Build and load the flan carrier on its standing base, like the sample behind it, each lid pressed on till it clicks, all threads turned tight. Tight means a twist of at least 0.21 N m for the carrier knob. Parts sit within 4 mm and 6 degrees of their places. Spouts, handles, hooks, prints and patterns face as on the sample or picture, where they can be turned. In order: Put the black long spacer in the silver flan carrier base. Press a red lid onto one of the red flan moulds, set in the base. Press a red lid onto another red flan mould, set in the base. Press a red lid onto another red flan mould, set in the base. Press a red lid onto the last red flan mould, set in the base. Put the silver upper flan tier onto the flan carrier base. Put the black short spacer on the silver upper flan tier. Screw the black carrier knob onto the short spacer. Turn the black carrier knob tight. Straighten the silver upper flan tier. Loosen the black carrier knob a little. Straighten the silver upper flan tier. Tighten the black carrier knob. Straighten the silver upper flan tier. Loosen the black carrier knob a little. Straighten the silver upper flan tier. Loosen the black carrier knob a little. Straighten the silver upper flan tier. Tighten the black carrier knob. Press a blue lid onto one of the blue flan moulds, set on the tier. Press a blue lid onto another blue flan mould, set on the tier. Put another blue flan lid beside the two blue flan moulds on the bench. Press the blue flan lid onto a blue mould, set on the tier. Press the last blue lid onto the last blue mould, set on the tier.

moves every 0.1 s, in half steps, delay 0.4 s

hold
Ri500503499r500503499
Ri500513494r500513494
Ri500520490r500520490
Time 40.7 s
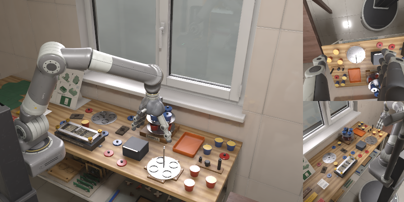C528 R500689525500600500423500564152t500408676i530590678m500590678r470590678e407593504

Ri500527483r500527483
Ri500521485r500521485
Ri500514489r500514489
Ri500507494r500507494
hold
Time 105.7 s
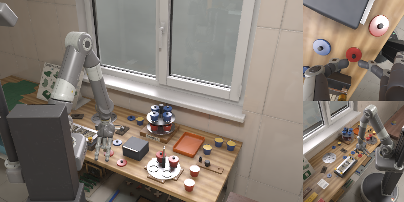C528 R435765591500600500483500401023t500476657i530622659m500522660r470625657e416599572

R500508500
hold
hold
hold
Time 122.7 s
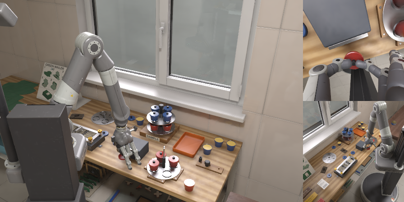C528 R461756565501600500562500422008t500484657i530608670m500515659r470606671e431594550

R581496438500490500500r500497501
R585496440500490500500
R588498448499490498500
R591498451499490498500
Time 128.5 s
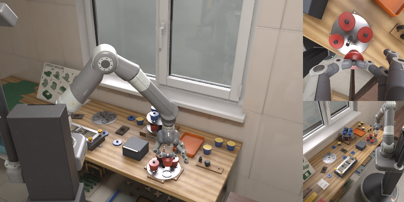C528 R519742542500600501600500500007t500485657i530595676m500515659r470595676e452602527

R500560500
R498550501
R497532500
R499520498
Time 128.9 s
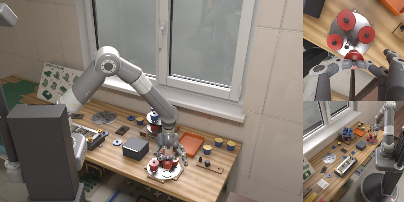C528 R519748542500600500600500500007t500485657i530595676m500515659r470595676e454604527

R500516500
R500510500
hold
hold
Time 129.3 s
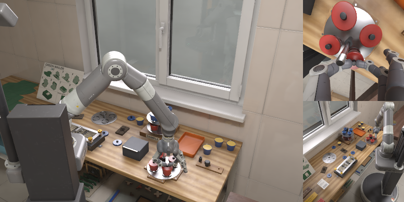C528 R519758542499600500600501500007t500485657i530595676m500515659r470595676e461610528

hold
Rt500507497m500488494
R500500500t500500501m500499500
Rt500498500m500501500
R500498500t500497500m500503500
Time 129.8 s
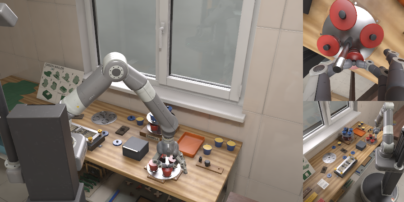C528 R519759542500600500600500500007t500485657i530595676m500515659r470595676e462611528

R500484500t500496499m500503499
R498464501t500491501i500508496m500508500r500509496
R496434505t500490500i500516491r500519490
R492412510i500517490r500520488
R482402520t500496500i500516490r500516489
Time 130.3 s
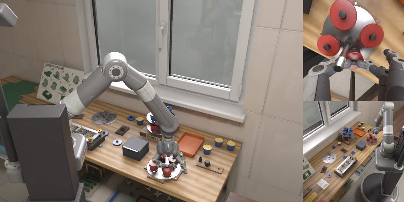C528 R519759542500600500600500500011t500483657i530595676m500517660r470595676e461611528

R470406531500500500500i500512491r500512491
R456422545i500510492r500508493
R445438561i500507494r500505496
R436458569r500502498
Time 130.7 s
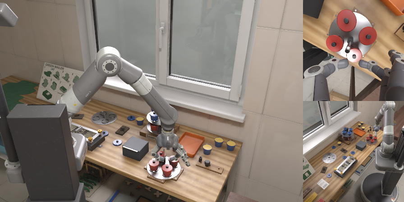C528 R518746543500600500600500500027t500474657i530609668m500525660r470611668e454604528

R432476574r500504496e458478513
R429492576r500503497
R429502576r500503497
R428508579r500504496
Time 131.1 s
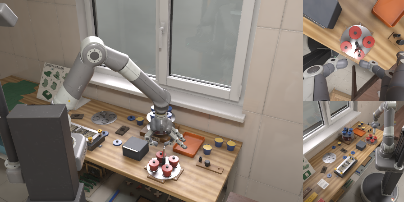C528 R509728553501600500600499500029t500472657i530622659m500525660r470621660e438593530

R429510576
R429512576
R430512578
R431512580
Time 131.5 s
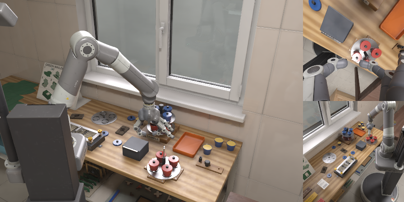C528 R494725570500600500600500500030t500472658i530624657m500525660r470622659e430590534

R431512580
R433512579
R435512582
R436512583e502514538
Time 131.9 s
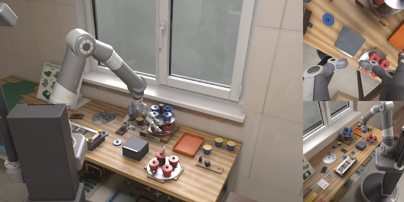C528 R479728587500600500600500500030t500472658i530624657m500525660r470622659e426589541

R440512586
R442512584
R443510589
R444510591
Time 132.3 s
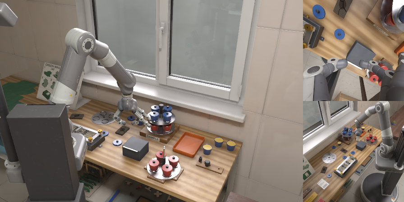C528 R464730605500600499600500500030t500472658i530624657m500525660r470622659e424591549

R445512589
R448512590
R449512592
R450512593
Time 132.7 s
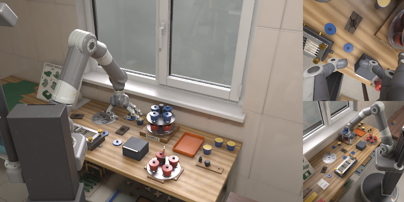C528 R451733624500600499600500500030t500472658i530624657m500525660r470622659e423595559

R452512592e494540558
R452512592e493544556
R452512592e487546558
R452516592
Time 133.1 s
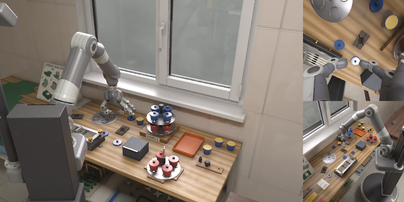C528 R439736644500600499600500500030t500472658i530624657m500525660r470622659e422601572

R452520592
R454526591
R456532587
R459544577
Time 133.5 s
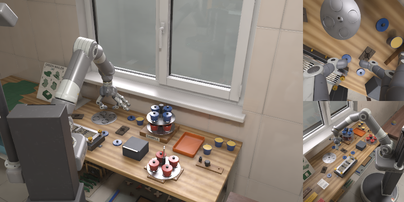C528 R429738665500600499600500500030t500472658i530624657m500525660r470622659e419611586

R466552563
R479548539
R493536517
R501518504
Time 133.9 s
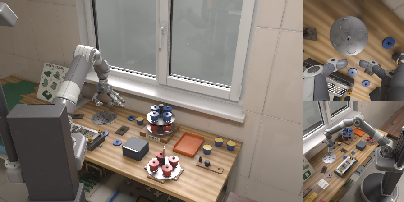C528 R419744685500600499600500500030t500472658i530624657m500525660r470622659e414626600

hold
hold
hold
hold
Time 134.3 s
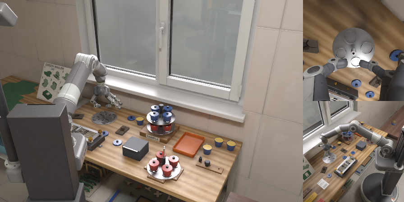C528 R413754694500600499600500500030t500472658i530624657m500525660r470622659e410638608

hold
R502500499
hold
R502500499
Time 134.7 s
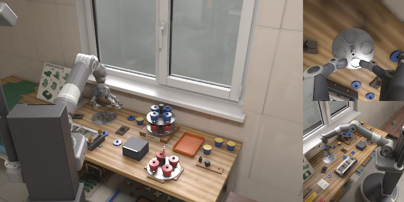C528 R414755694500600500600500500030t500472658i530624657m500525660r470622659e411638608

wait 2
R500514500
R498530501
R500546503
R500552503e506534513
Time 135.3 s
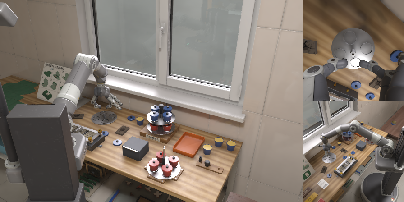C528 R414755694500600500600500500030t500472658i530624657m500525660r470622659e411638607

R500546500e507530510
R500534500e500520507
R500522500e501514504
R500516500e502510503
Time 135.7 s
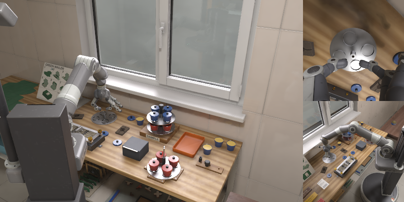C528 R414761695500600500600500500030t500472658i530624657m500525660r470622659e411642609

hold
R500502500
hold
hold
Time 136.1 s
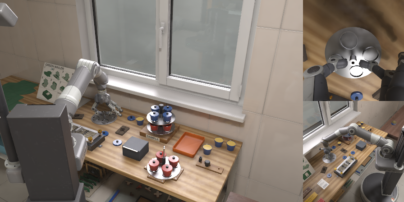C528 R414769695500600500600500500030t500472658i530624657m500525660r470622659e412647611

Rt500504500m500496500r500503497
Rt500505500m500495500
hold
Rt500503500m500495500r500503497
Rt500503500m500495500
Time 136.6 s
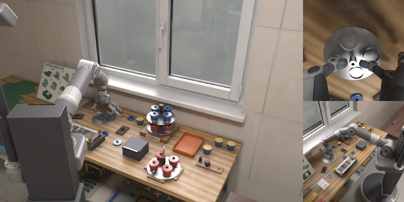C528 R414770695500600500600500500029t500472658i530624657m500525660r470622659e412648611

Rt500498500m500495500
Rt500501499m500496498
Rt500508495i500495504m500486492r500501499
Rt500515492i500493506m500478486r500497502
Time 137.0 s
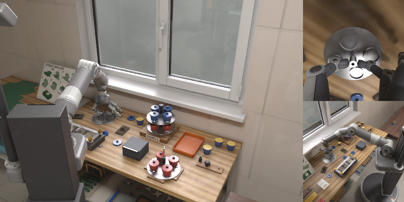C528 R414770695500600500600500500019t500477658i530624657m500519660r470621660e412648611

Rt500516491i500492506m500476484r500494505
R500494500t500517492i500492506m500475485r500494505
R502478499i500492506r500495503
R504458495i500492505r500496503
R513438474t500516491i500492505r500496503
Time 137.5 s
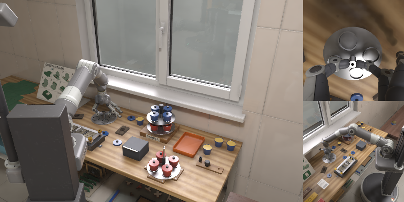C528 R414770695500600500600500500014t500478657i530619661m500516659r470616664e412648611

R527422452i500492505m500474483r500495503
R538428432i500492505r500498501
R545442417i500492504
R547458411i500492504r500498501e534426440
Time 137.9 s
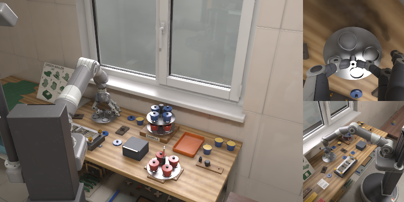C528 R414764693500600500600500500014t500479657i530609668m500516660r470610669e412645610

R551464408
R551470406497498500500i500496502r500496502
R551474406r500496502
R551476406
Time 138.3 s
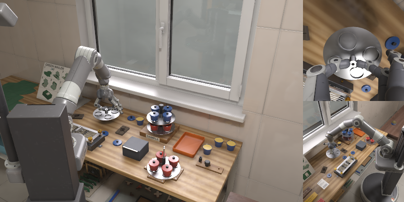C528 R423750678500600501600500500014t500479657i530600674m500516660r470607671e416626599

R553478405498500501500r500496502
R554478406
R555478408e520462437
R556476409r500497501e519466436
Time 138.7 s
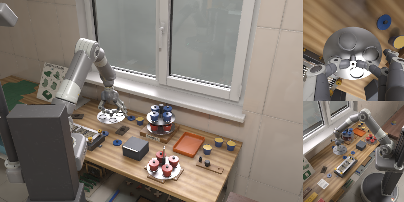C528 R434745657501600500600499501014t500479657i530595676m500516660r470602673e422612585

R557476411
R560478412498498501500
R563478412r500498501
R565478415
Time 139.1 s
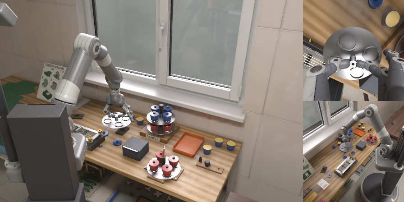C528 R446740636500600500600500501014t500479657i530595676m500516660r470599675e425602571

R566476417499500498500
R568476419
R570478419
R573478420
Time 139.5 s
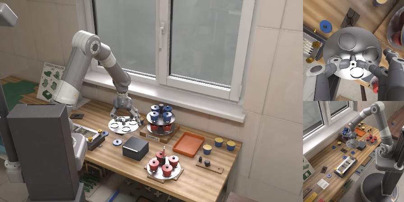C528 R459735617500600500600500502014t500479657i530595676m500516660r470596676e428595557

R574478424
R575476426e517498461
R577478425498498501500
R577478422
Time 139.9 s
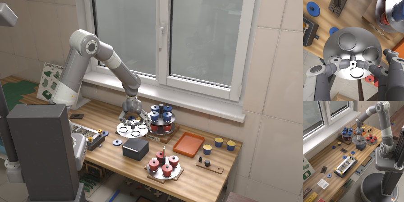C528 R474731599500600500600500503014t500479657i530595676m500516660r470595676e428592547

R577478425
R575478426
R575480426
R573490427
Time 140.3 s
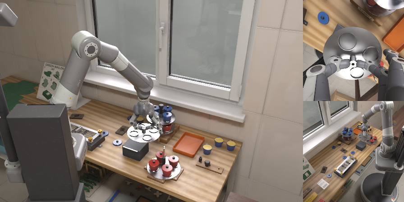C528 R491726582499600500600501504014t500479657i530595676m500516660r470595676e431591538

R565500433
R546512454
R523520477
R507514495500498497500
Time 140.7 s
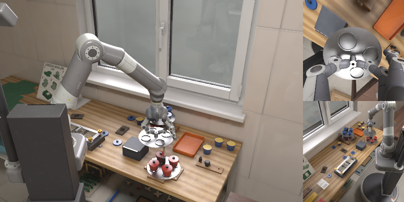C528 R508722565499600500600501503014t500479657i530595676m500516660r470595676e436592533

hold
hold
hold
hold
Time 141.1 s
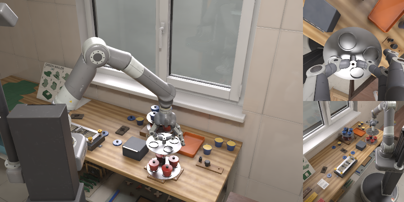C528 R516725556499600500600501504014t500479657i530595676m500516660r470595676e442596530

hold
R497498500
hold
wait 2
R500508500498502501500
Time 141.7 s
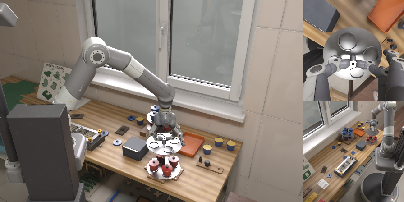C528 R516725556500600500600500504014t500479657i530595676m500516660r470595676e442596530

R502516499498504501500
R502518499500504500500
R502514499
R500514500500502500500
R498512501500504500500
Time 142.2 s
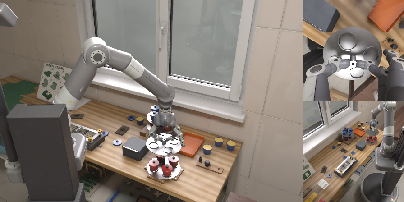C528 R516727556500600500600500503014t500479657i530595676m500516660r470595676e443596530

R500506500
R499500498
hold
hold
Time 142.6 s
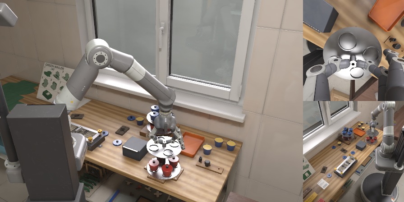C528 R516731556500600500600500501014t500479657i530595676m500516660r470595676e445597531

R500518500
R500538500
R498554501e532522500
R500558500
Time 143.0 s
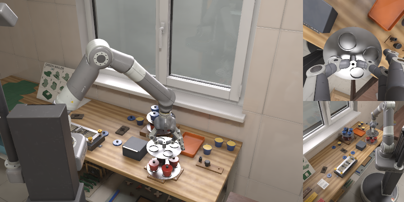C528 R516731556500600500600500500014t500479657i530595676m500516660r470595676e446598531

R499546498
R500530500
R500520500
R500516500
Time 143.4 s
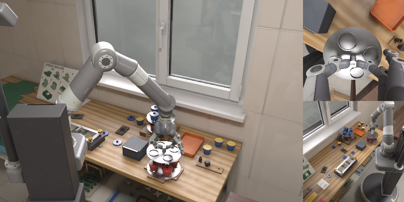C528 R516741556500600500600500500014t500479657i530595676m500516660r470595676e450601531

hold
R498502501
hold
hold
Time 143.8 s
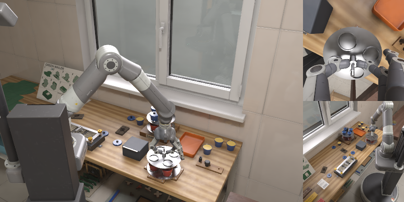C528 R516748556500600500600500500014t500479657i530595676m500516660r470595676e455605532

R500502500t500512494m500479488
Rt500504498m500492496
R500500500t500499500m500500501
R500498500t500498500m500502500
R500486500t500497500m500503500
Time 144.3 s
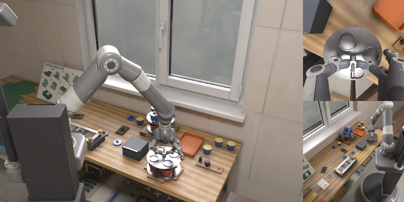C528 R516748556500600500600500500014t500479657i530595676m500516659r470595676e455605533

R500466500t500496500m500504500
R499436498t500494500i500514493m500507500r500515492
R500416500t500496500i500520489r500520488
R515420504500498500500t500498501i500522486r500520487
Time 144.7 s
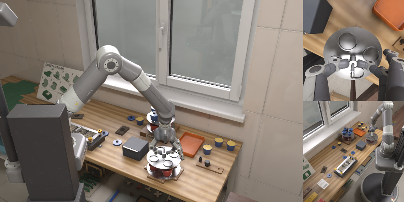C528 R516748556500600500600500500018t500477657i530595676m500519660r470595676e455605533

R534440510498494501500i500515489r500516489
R560478516500494503500i500510492r500511492
R581510522501494502500i500506495r500507495
R589534523500492500500i500504497e573562510
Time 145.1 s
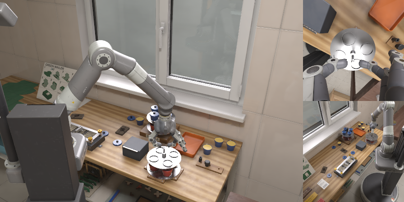C528 R517733556501600500600499500029t500472657i530610668m500525660r470610668e448599531

R588546524500492500500r500501499
R586552523500492500500i500501499r500502498
R585556524500492497500
R582558523500492497500
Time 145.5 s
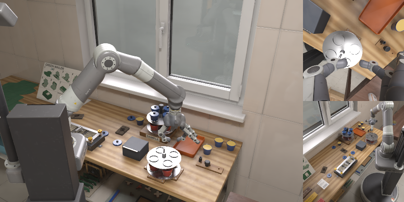C528 R531730560499600500600501505030t500472658i530623659m500526660r470624658e453603532

R581556522500492497500i500503497
R580554520500494497500
R574552519500494497500
R554538514500494497500
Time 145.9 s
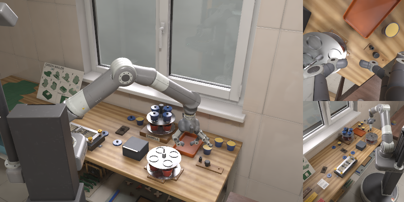C528 R550741565499600500599501511030t500472658i530622659m500526660r470623659e468620536

R533524509
R515510504
hold
hold
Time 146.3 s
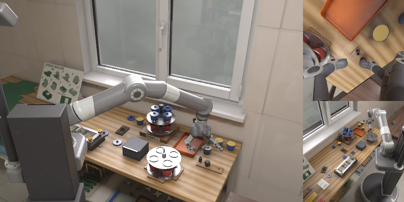C528 R566753569498600499599502516030t500472658i530622659m500526660r470623659e480642541

hold
R501514502
R503530500
R501546502502500499500
